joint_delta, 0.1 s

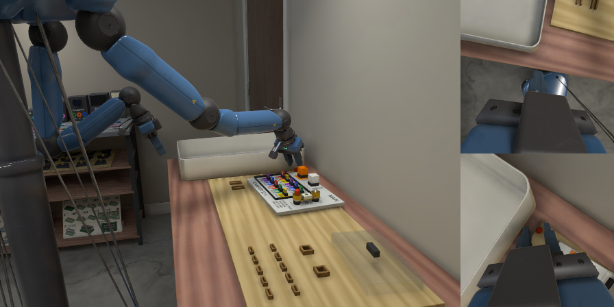R joints 4 41 43 12 -55 -22, 774 -230 50, 51 13 -85, 24 -97 0, 29. L joints -30 -14 138 0 -99 0, 359 55 132, 35 -21 -91, -50 -87 0, 0. Torso joints 738. Base. Camera -293 -1116 497, 62 74 -28, 76 -65 -4

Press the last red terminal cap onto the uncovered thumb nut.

R500505487501508498500 L500500500500500500501 B500500500
